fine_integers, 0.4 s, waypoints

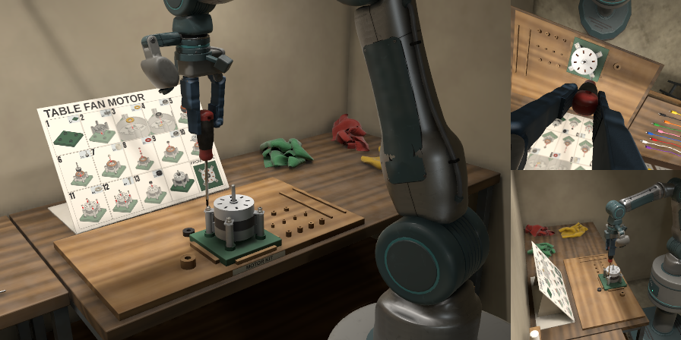R 518 114 272, 2 0 -100, -9 100 0, 31. Base. Camera -441 611 579, 78 -51 -35, -56 -83 -2
51802,11407,27190,-1416,31190,12,3101,0,0,0

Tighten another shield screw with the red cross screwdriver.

53122,10715,26762,13579,28013,84,2236,-9,-10,-1
